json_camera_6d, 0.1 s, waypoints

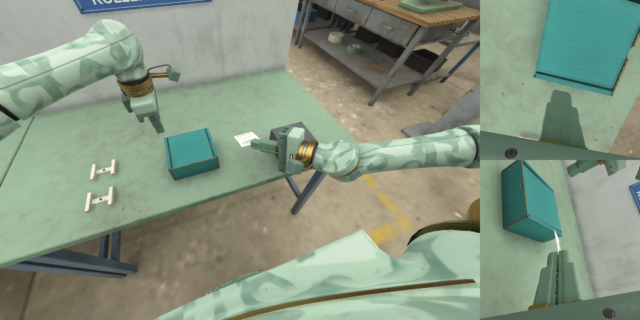R 44 -44 488, -84 -23 49, -11 -81 -58, 0. L -230 -91 509, 0 58 81, 35 76 -55, 0. Base. Head -20 54. Camera 503, 0 -59 -81
{"right": {"position": [0.044, -0.044, 0.488], "rotation": [-0.524, 0.540, -0.658, -0.113, -0.810, -0.575], "gripper": 0.000}, "left": {"position": [-0.230, -0.091, 0.509], "rotation": [0.936, -0.286, 0.204, 0.351, 0.759, -0.548], "gripper": 0.000}, "base": [0.000, 0.000, 0.000], "head": [-0.348, 0.944]}

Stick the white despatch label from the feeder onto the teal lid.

{"right": {"position": [-0.026, -0.042, 0.497], "rotation": [-0.541, 0.535, -0.649, -0.125, -0.814, -0.567], "gripper": 0.000}, "left": {"position": [-0.230, -0.091, 0.509], "rotation": [0.936, -0.287, 0.203, 0.351, 0.760, -0.547], "gripper": 0.000}, "base": [0.000, 0.000, 0.000], "head": [-0.334, 0.944]}
